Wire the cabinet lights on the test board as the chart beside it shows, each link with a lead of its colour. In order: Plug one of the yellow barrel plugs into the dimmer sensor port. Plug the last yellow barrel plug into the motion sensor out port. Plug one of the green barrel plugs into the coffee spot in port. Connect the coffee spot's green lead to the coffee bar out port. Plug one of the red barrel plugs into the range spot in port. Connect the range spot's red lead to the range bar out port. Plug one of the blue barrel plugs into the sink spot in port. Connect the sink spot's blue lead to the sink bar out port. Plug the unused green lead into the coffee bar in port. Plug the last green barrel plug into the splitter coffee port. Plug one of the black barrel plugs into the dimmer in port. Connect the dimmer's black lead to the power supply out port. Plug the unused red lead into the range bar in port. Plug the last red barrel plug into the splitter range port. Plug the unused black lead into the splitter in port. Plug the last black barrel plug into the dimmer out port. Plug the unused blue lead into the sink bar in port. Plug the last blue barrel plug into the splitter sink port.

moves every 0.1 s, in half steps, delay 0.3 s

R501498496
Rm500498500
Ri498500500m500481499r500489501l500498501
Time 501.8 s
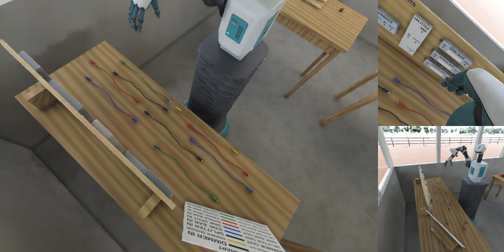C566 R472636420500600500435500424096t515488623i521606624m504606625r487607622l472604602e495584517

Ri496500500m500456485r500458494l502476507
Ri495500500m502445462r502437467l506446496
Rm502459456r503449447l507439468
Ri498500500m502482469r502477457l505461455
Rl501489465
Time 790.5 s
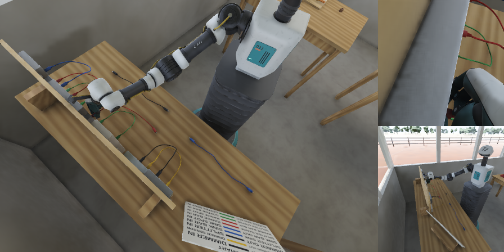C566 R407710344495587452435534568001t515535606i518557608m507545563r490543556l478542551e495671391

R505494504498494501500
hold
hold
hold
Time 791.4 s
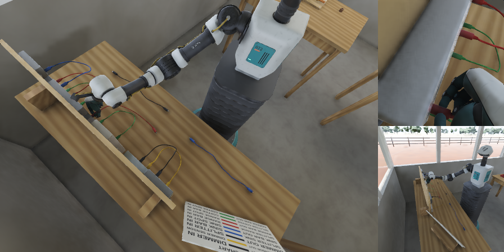C566 R407710344498586450429534562001t517535606i519557608m507545563r490543556l479542551e495674396

Rt500498500i499502500
Rt500496500i497504499
Rt500492501i498509499m500499503r500499502l500499501
Rt500492501i498509499m500500506r500497503l501497503
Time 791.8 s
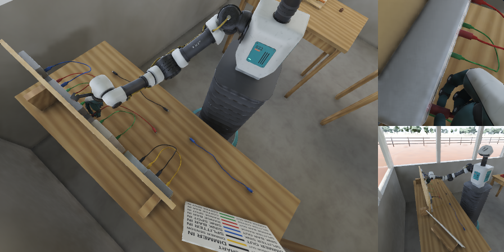C566 R407710344498586450429534562003t517534607i520558609m507545563r490543556l479542551e495674396

Rt500497500i498505500m500498507r500498506l501498505
Ri499501500m500500506r500499504l500499503
R503494505i500499500m499500505l500500502
R503490505r500500502l500500502
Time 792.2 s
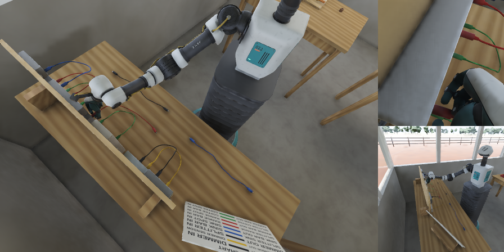C566 R407710344498586450429534562015t517526607i517568608m507544569r490540559l479539554e495674395

R503482510m500500502
R507474515r500500502l500500502
R513472525500496504500m500500501r500500502l500500502
R521476531501490509500r500500502
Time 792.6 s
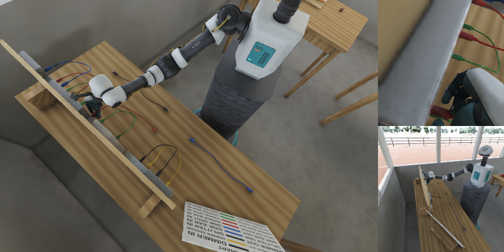C566 R407708345498586450429534562013t517527607i517567608m506543573r490540563l479539557e494674396

R532488537502486511500r500500502l500500502
R541498541504482514500
R547506539503480517500
R545510536502480515500l501500500
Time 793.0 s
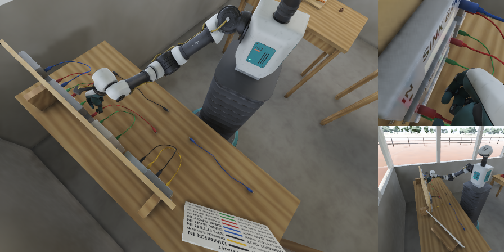C566 R411704351496587450424529558013t517527607i517567608m506543574r490540565l478539559e494679409

R535508528500482512500
R525504518501488509500
R514500508500494504500
hold
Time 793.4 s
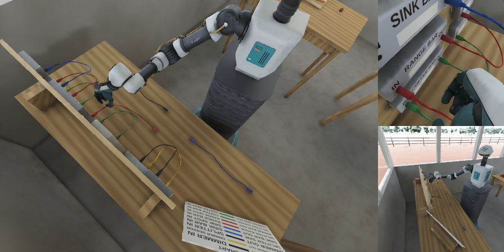C566 R419707359493587451414519546013t517527607i517567608m506543574r490540566l479539560e496683430

hold
hold
R503496501
R507498500500498500500
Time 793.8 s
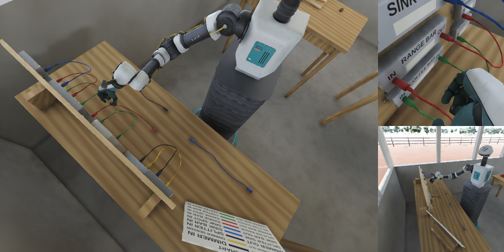C566 R421707360493587451412517544013t517527607i517567608m506543574r490540566l479539559e496682434

R513502499501494502500
R526510496501488502500
R542520493502480503500
R556528492503472505500
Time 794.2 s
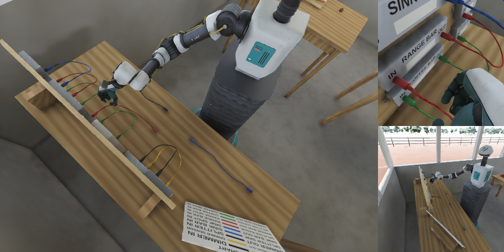C566 R422708360493587451411517542013t517527607i517567608m506543574r490540566l479539559e496683435

R566532490503468505500
R571534490503464505500
R571536490501464506500
R570538488501464506500
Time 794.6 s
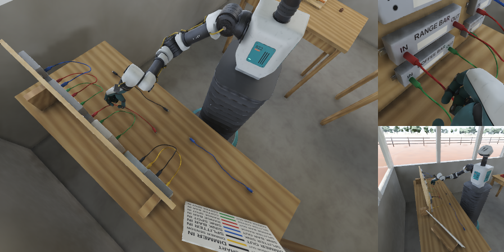C566 R433714358500588453404513525013t517527607i517567608m506543574r490540566l479539559e500685442

R572538487501464506500
R572536487501464506500
R573536489499464505500
R573538489499464505500
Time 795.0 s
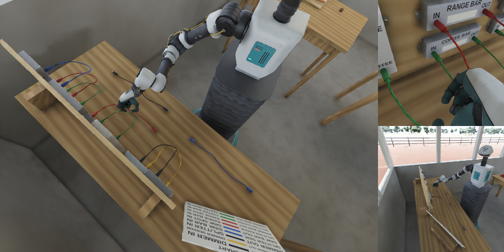C566 R449723356508589455400508498013t517527607i517567608m506543574r490540566l479539559e507689450

R570538488500464507500
R567534487500466507500
R561532489499470505500
R549524492499478503500
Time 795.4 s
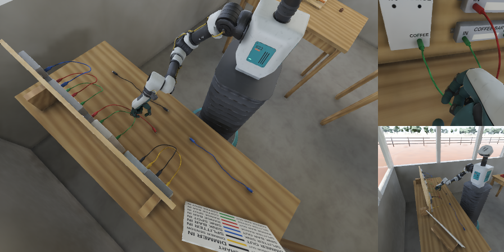C566 R464731354515590458404503472013t517527607i517567608m506543574r490540566l479539559e517694453

R532516495499484503500
R516506495
R506502499500496500500
hold
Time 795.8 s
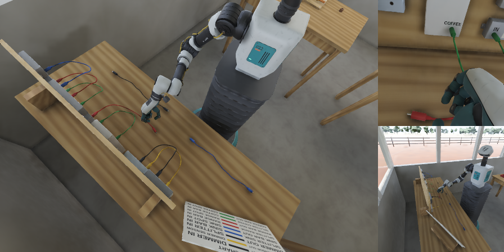C566 R475737352519590461411500455013t517527607i517567608m506543574r490540566l479539559e525698454

R502498499
hold
R501500495
R502504492500498500500
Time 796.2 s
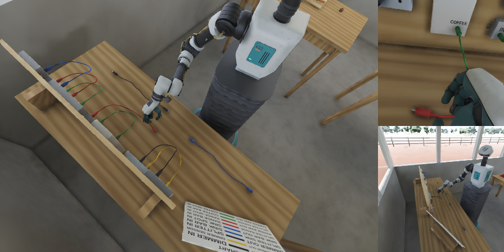C566 R475738352520590461411500453013t517527607i517567608m506543574r490540566l479539559e525698454

R502514485500494500500
R502526476500488500500
R502534468500486500500
R502538468500486500500
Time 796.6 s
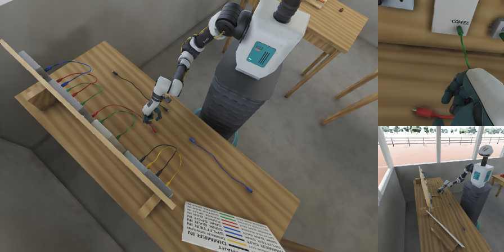C566 R476739351521590462412500452013t517527607i517567608m506543574r490540566l479539559e526699452

R502536476500488500500
R501532486
R500526493500498500500
R502522499
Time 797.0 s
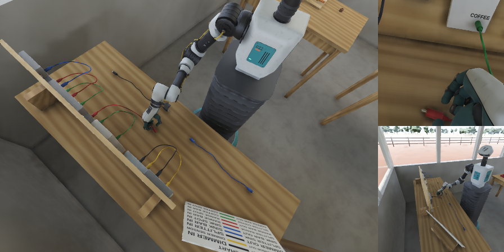C566 R476748345525590464418500443013t517527607i517567608m506543574r490540566l479539559e528703444

R502516499
R502510499
R502504499
hold
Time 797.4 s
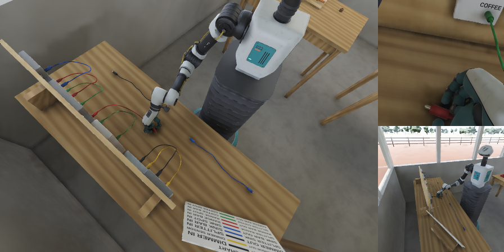C566 R476753344526590464419500442013t517527607i517567608m506543574r490540566l479539559e530704441

hold
Rt500505500i501495500
hold
hold
Ri500495500
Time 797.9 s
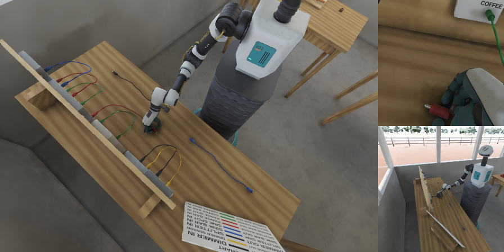C566 R476753344525590464419500442012t518528606i517566608m506543574r490540566l479539559e530704441

Ri500495500
Rt499498500
Rt499497500i500495500
Rt500501500i500499500
